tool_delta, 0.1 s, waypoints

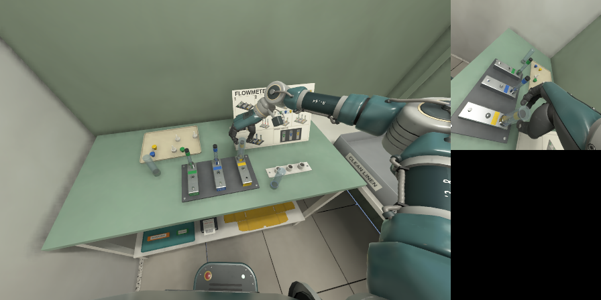R 67 453 429, 1 100 -1, -100 1 1, 30, tips 13 22 125, 24 67 125, 6 67 125, -10 43 56, -22 42 51. Base. Camera 1476, 0 77 64, 100 0 0

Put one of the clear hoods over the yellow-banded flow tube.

R501499500500500513509t502496499i500506500m500506500r500499501l500500502 B500500500
